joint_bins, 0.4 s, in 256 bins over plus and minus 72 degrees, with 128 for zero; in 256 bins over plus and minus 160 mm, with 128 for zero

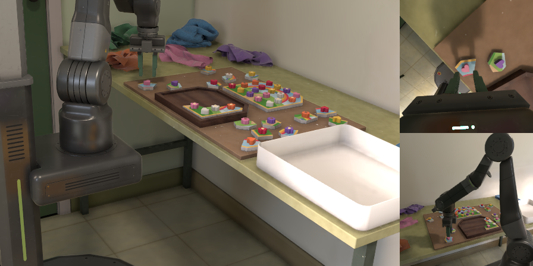R joints -46 25 104 0 51 -10, 375 235 68, 0 -1 -100, 84 -55 0, 32. Torso joints 366. Base. Camera -519 -1417 632, 52 77 -38, 84 -54 4

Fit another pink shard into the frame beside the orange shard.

127 129 128 128 126 128 74 128 128 128 128
